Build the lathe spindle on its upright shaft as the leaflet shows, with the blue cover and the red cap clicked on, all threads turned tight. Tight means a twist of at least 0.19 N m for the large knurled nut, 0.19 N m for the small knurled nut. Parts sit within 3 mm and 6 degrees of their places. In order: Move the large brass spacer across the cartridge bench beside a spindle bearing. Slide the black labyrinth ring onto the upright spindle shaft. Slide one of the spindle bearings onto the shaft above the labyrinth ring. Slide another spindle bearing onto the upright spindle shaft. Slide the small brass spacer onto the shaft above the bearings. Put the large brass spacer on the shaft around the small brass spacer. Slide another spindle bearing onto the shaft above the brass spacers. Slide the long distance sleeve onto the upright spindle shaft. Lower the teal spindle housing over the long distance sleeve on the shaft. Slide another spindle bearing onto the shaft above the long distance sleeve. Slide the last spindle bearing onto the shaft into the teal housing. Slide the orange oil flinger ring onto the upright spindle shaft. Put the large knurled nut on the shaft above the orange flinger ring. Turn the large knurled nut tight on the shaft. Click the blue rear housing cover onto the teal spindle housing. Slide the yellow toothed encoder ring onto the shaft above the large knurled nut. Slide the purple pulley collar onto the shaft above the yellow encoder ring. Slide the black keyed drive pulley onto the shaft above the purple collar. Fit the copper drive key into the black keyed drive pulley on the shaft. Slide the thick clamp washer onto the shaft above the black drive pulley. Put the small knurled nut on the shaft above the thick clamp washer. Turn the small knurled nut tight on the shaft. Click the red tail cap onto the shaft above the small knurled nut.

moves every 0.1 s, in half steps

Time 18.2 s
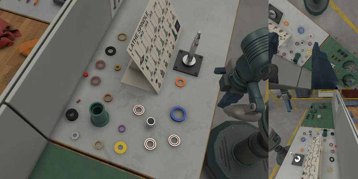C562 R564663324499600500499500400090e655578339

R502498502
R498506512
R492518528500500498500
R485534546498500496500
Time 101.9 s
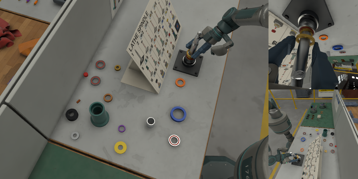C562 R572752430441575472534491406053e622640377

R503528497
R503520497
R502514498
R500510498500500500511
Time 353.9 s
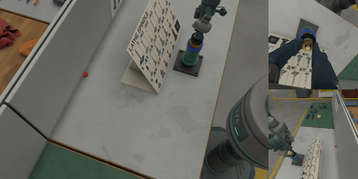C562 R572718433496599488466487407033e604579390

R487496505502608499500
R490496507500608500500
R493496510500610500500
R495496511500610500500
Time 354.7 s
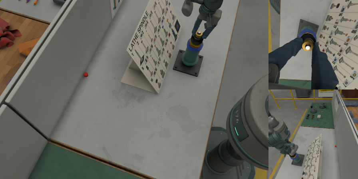C562 R569718438488599504406488532032e605577388

R510496511502602499500
R513496508502600499500
R514496505503600500500
R517496503502600501500
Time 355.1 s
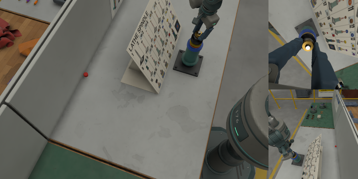C562 R572718441495599511464488592032e604577387

R517496500500602500500
R516496499500598498500
R516496495502588498500
R511496496502558500500
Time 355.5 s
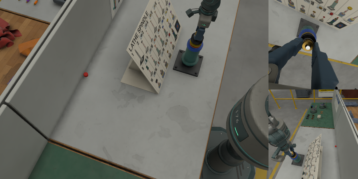C562 R575718441504599512534488593032e603577387

R506496498500524500500
hold
hold
R502496499503500501511
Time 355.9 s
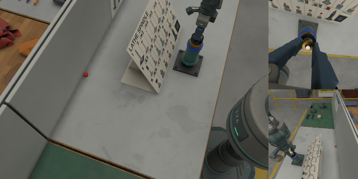C562 R575718441506599511543488589032e603578387

hold
R504498498500500500500
R503498496
R502498499
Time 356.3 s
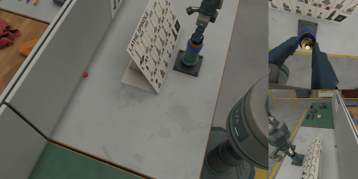C562 R575718441505599511544487589043e603578387

R504496503
R505498504500490500500
R497498504500458500500
R487498502500428500500
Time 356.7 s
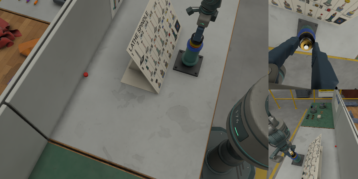C562 R575718442504599512531487594043e603578387

R483496500501408502500
R483496497500400502500
R484496492500396502500
R484498489498394502500
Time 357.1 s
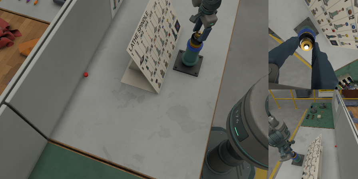C562 R571718442495599512461487591043e604577387

R484498485500394500500
R487498484500396500500
R491496480499394501500
R497496478498390501500
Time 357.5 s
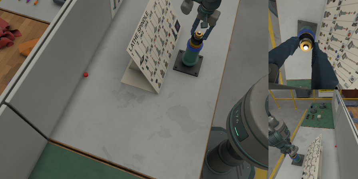C562 R568718439489599506411488545043e605578388

R501498476499390503500
R504498477498390502500
R509498478500390500500
R511498478500390500500
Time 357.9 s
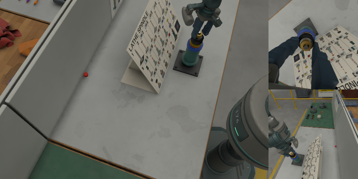C562 R568718435488599495407487465043e605578389

R516496481499390502500
R519496484499390502500
R523498490499390498500
R524498494499390498500
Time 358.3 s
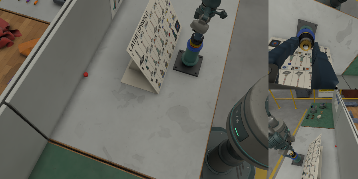C562 R572718431497599488473487404043e604579390

R522498497500392500500
R522498502500392500500
R521498506500390500500
R520496511500390500500
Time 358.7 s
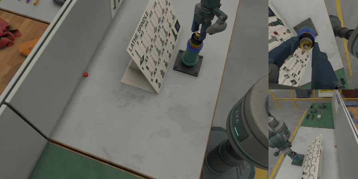C562 R576718432506599489543488411043e603579390

R516496512500392500500
R513498515500392500500
R509498516500402500500
R506498513500416500500
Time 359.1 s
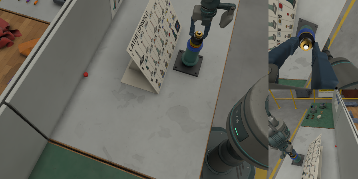C562 R579718435512599497595488470043e602579389

R500496508500448500500
R494496503500482500481
R496498498
hold
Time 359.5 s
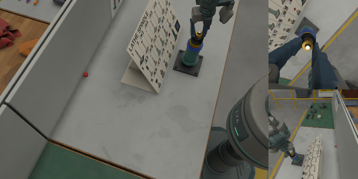C562 R578718437513599500599487501033e602579389

hold
R504498496500504500500
R504498492500532500500
R502498488502564500500
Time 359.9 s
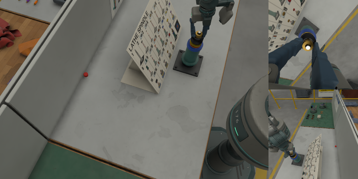C562 R578718436513599499599487492032e602579389

R500498484502590500500
R496498483500604500500
R492498484500610500500
R491498484500610500500
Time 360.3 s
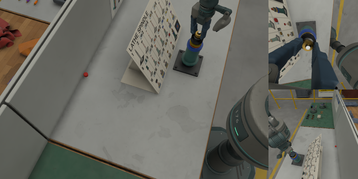C562 R576718434509599491567487427032e602580390

R489498488500610500500
R487498490500610500500
R485498493500610500500
R486498497500608500500
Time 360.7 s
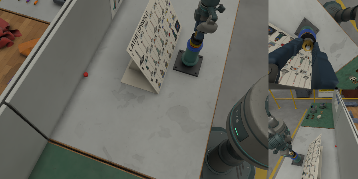C562 R573718432500599487492487401032e604580391

R486498500500608500500
R487498504502610499500
R490498506502610499500
R491498508500610500500
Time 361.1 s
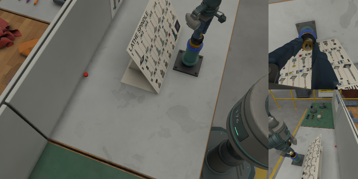C562 R570718434491599492422488439032e605579390

R494498511500610500500
R497498512502610501500
R501498513502610498500
R504498512500608498500
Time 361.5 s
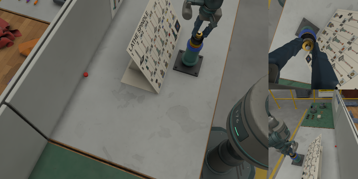C562 R569718437487599501401487506032e605577389

R506498511500606500500
R508498510502602499500
R511498509502600499500
R513498507500600500500
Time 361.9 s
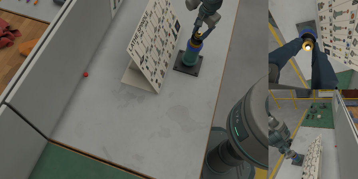C562 R571718440493599510442488580032e605577388

R515498503502602501500
R517498501503602499500
R516498500500600498500
R516498496502592500500
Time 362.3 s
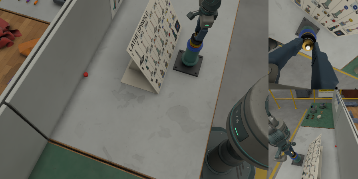C562 R574718441502599512513488598032e603577387

R512498496502570500500
R508498497500534500500
R504498498
hold
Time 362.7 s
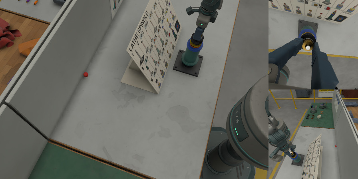C562 R575718441505599511544488589032e603578387

hold
R502498499502500499512
hold
hold
hold
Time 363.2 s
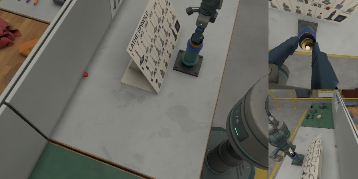C562 R575718441506599512544487589044e602578387

R504496498
R505496502
R503498505500484500500
R494498505498452501500
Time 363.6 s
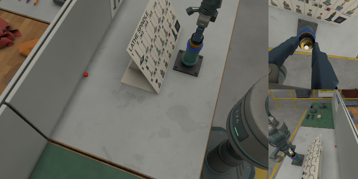C562 R576718442505599512539487591044e603578388

R487498501498424501500
R483496499501406502500
R483496495500398502500
R482498491500396502500
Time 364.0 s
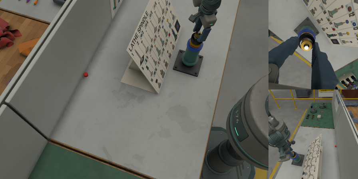C562 R572718442497599512475488596044e604577388

R484498488500394502500
R487498485500394500500
R490496483500394500500
R492496480499392501500
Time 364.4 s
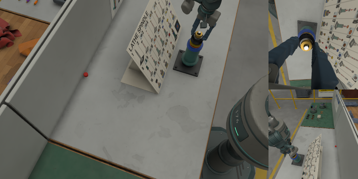C562 R568718439489599505409488541044e604578388

R496498479499392503500
R500498477499390503500
R505498475498390500500
R509496479500390500500
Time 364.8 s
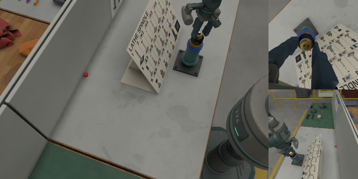C562 R568718434489599495409488461044e605578389

R512498480499390502500
R516498482499390502500
R520498485500390500500
R522496490500390500500
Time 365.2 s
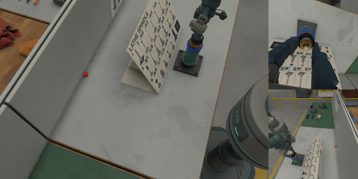C562 R571718431496599488467488406044e604579390

R523498493499392498500
R524498498500392500500
R522498503498390500500
R521496507500390500500
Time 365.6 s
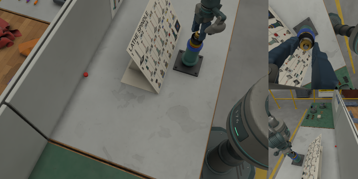C562 R575718431505599488538487408044e603580390

R519496512500392500500
R516496512500392500500
R513498515500394500500
R508498516500402500500
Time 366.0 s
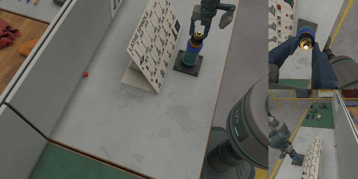C562 R579718435512599497596487473044e602579389

R503498514500420500500
R497498507502456500500
R496498500502486500481
R498496498
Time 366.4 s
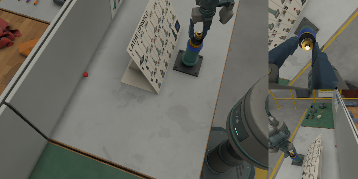C562 R578718437513599501599487502044e602579389

hold
hold
hold
hold
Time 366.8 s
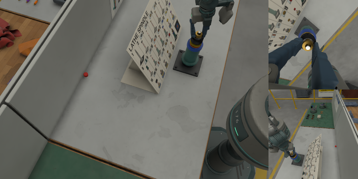C562 R578718437513599501599487502033e601579389

R502498496500510500492
R502498492500540500500
R501498486500570502500
R498498484500592500500
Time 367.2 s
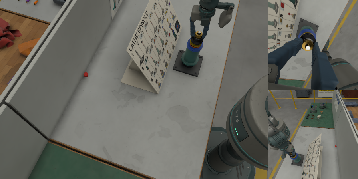C562 R577718435512599496593487466033e602580389

R495498483500604500500
R492498484500610500500
R490498485500610500500
R489498488501608498500
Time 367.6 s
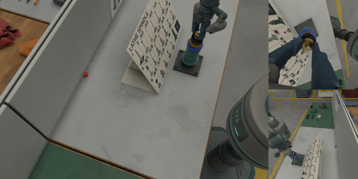C562 R575718433505599488538487408033e603580390

R487498491501608498500
R485498494500610500500
R486498497500610500500
R486498502502610500500
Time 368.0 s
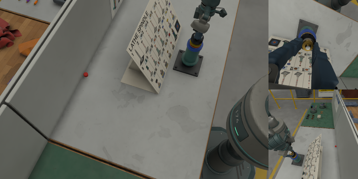C562 R571718433495599488458487410033e604580391

R487498505502610499500
R490498506501610502500
R493498510501608501500
R495498511501608498500
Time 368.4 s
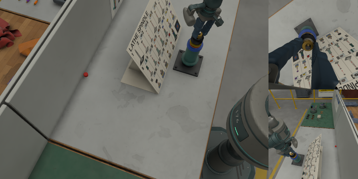C562 R569718435488599496406487469033e605578390

R497498512501610498500
R502498513500610500500
R504498512502608500500
R507498511502604500500
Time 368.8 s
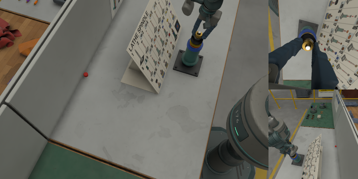C562 R569718439488599505409487540033e605577388

R509498509500602500500
R512498506500600500500
R514498505501600499500
R515498502501602498500
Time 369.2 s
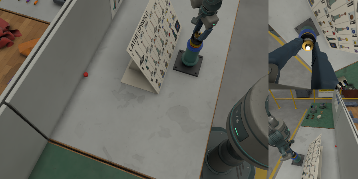C562 R572718441496599512471488595033e604577387

R517498500500602500500
R517498497500598500500
R514498496502590500500
R511498496502562500500
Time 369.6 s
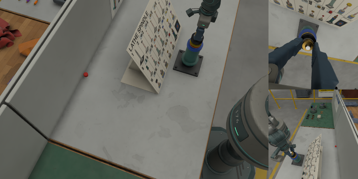C562 R575718441504599512538488592032e603578387

R506498498502528499500
hold
R502498499
R502498499502498499511
hold
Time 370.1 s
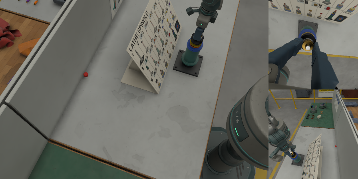C562 R575718441505599511544488589032e603578387

hold
hold
R503496496500500500500
R504496498
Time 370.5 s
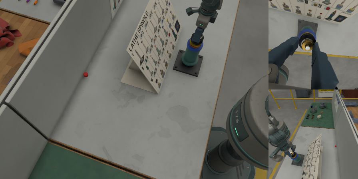C562 R575718441505599512543487589044e603578387

R505496504
R501498506500480500500
R493498504500446500500
R487498501500418500500
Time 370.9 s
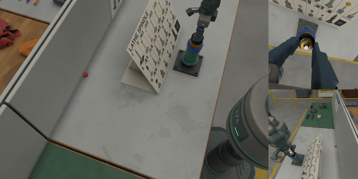C562 R575718442503599512526487596044e603578388

R483496499501404502500
R483496494500398502500
R483498491500396502500
R483498487500394500500
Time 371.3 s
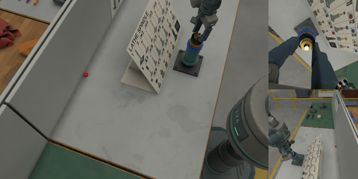C562 R571718441494599511454487588044e604578388

R485498486500394500500
R489496481499394502500
R495496478498392501500
R499496478498390501500
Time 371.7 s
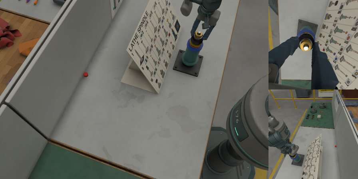C562 R568718438488599504405488528044e605578389

R501498477498390501500
R506498477498390502500
R510498479500390502500
R515498480500390500500
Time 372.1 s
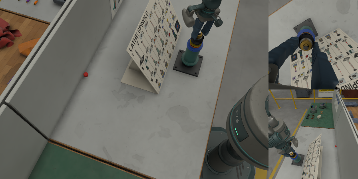C562 R569718434489599493415487448044e605579390

R517498482500390500500
R519498488499390501500
R523498491498390501500
R524498494499392498500
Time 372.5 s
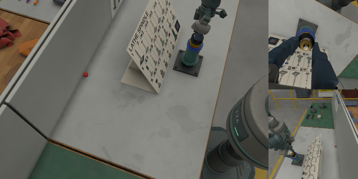C562 R572718431497599487481487403044e604579390

R522496499500392500500
R522496504500390500500
R521496508500390500500
R519498511500392500500
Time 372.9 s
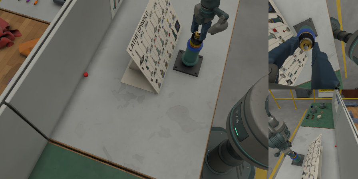C562 R576718432507599489551487415044e603580390

R515498513500392500500
R512498516500396500500
R508496516500406500500
R502496512500428500500
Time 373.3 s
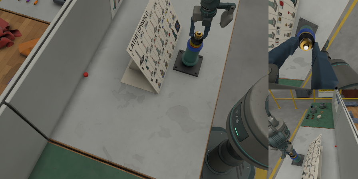C562 R579718436513599498598487485044e602579389

R497498505502462500500
R496498500502490500481
R498498498500500500500
hold
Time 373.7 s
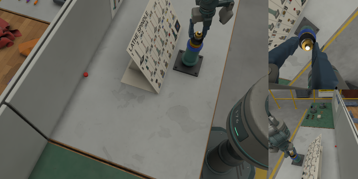C562 R578718437513599500599487501039e601579389

hold
hold
hold
R504496494500514502500
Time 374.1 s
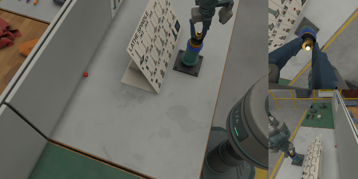C562 R578718437513599500599487501032e601580389

R502496490500546500500
R501496484500578500500
R497496482502600500500
R493496481502610499500
